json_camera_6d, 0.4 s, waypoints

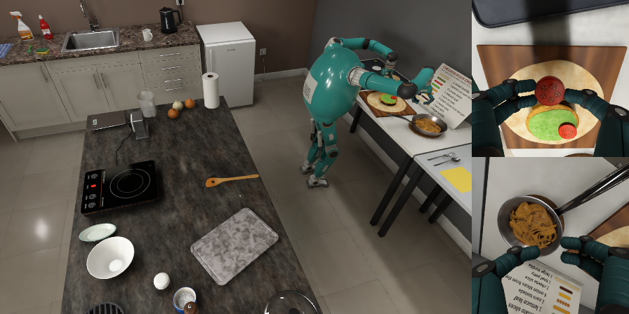R 1212 -350 1963, 20 73 65, -72 -34 60, 26, tips 0 -22 129, 12 21 131, -12 21 131. L 1131 -556 2318, 1 71 70, 100 -6 5, 34, tips 0 26 129, 12 -26 131, -12 -25 131. Base. Camera 2151, 0 -72 -69
{"right": {"position": [1.212, -0.350, 1.963], "rotation": [-0.660, 0.595, -0.459, -0.723, -0.337, 0.603], "gripper": 0.026, "thumb": [0.000, -0.022, 0.129], "index": [0.012, 0.021, 0.131], "middle": [-0.012, 0.021, 0.131]}, "left": {"position": [1.131, -0.556, 2.318], "rotation": [-0.077, -0.697, 0.713, 0.997, -0.062, 0.047], "gripper": 0.034, "thumb": [0.000, 0.026, 0.129], "index": [0.012, -0.026, 0.131], "middle": [-0.012, -0.025, 0.131]}, "base": [0.000, 0.000, 0.000]}

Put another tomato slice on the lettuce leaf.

{"right": {"position": [1.211, -0.350, 1.963], "rotation": [-0.661, 0.591, -0.462, -0.723, -0.340, 0.601], "gripper": 0.026, "thumb": [0.000, -0.022, 0.129], "index": [0.012, 0.020, 0.130], "middle": [-0.012, 0.021, 0.131]}, "left": {"position": [1.151, -0.489, 2.256], "rotation": [-0.077, -0.698, 0.712, 0.997, -0.067, 0.042], "gripper": 0.019, "thumb": [0.000, 0.024, 0.129], "index": [0.012, -0.023, 0.130], "middle": [-0.012, -0.024, 0.130]}, "base": [0.000, 0.000, 0.000]}
